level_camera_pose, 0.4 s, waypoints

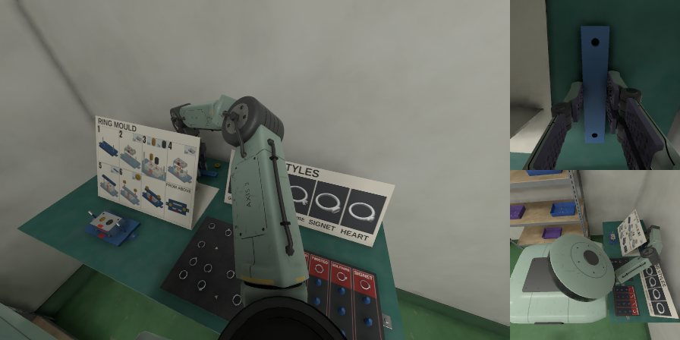R -238 510 570, 0 100 0, 26 0 97, 26. Base. Head 20 42. Camera 1335, 0 67 74, 100 0 0
R440628393500600500526500597026 B500500500 E500500

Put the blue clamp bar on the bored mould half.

R440587390500600500526500597000 E499500
